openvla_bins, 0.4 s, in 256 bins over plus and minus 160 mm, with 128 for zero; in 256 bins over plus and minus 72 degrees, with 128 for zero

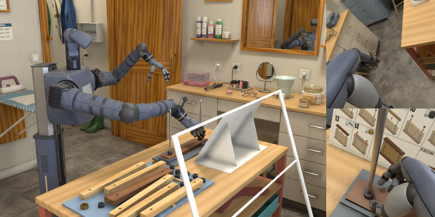R 186 143 1870, 25 77 58, 83 14 -54, 19, tips 15 23 124, 15 71 125, 6 43 73, -10 41 64, -22 39 58. L -33 -179 2224, 0 97 26, -99 -4 14, 96, tips 15 12 123, 21 -106 124, 4 -106 125, -13 -107 122, -28 -104 102. Base. Camera 687, 0 -97 -26

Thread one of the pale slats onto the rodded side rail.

123 121 118 128 128 128 50 128 128 128 128 128 128 128 128 128 128 127 130 128 128 129 128 128 128 128 128 128 255 128 128 128 128 128 128 128 128 128 128 128 128 128 128 128 128 128 128
